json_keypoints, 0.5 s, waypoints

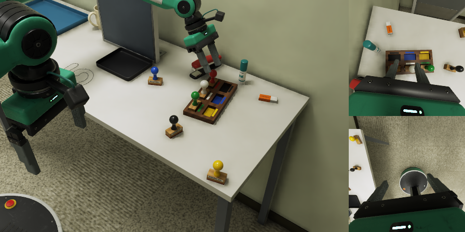R 577 35 337, 0 0 -100, 0 -100 0, 110. L 614 671 124, 49 -12 -86, -22 -98 1, 45. Camera 952 -249 774, -35 66 -67, 89 45 -1
{"right": {"points": [577.0, 35.3, 457.5, 576.8, 100.1, 337.4, 576.7, -29.9, 337.6]}, "left": {"points": [554.8, 685.8, 227.2, 607.0, 639.4, 124.2, 621.4, 703.3, 123.6]}}

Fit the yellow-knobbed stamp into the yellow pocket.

{"right": {"points": [577.3, 35.8, 457.1, 577.2, 100.7, 337.0, 577.1, -29.3, 337.1]}, "left": {"points": [636.1, 590.5, 220.1, 654.4, 523.5, 116.9, 701.3, 569.1, 116.3]}}
